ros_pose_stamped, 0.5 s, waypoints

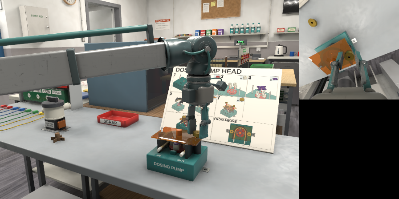R 601 632 998, 0 0 -100, 93 -38 0, 33. Base. Camera 838 27 1241, -54 81 -23, 84 54 -3
pose: {position: {x: 0.6012, y: 0.6324, z: 0.9982}, orientation: {x: -0.831, y: -0.557, z: -0.001, w: 0.001}}
gripper: {position: 0.0331}
base: {forward: 0.0000, left: 0.0000, turn_left: 0.000}

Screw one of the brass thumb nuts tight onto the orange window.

pose: {position: {x: 0.6012, y: 0.6323, z: 0.9980}, orientation: {x: -0.276, y: -0.961, z: -0.001, w: -0.001}}
base: {forward: -0.0001, left: 0.0000, turn_left: 0.000}
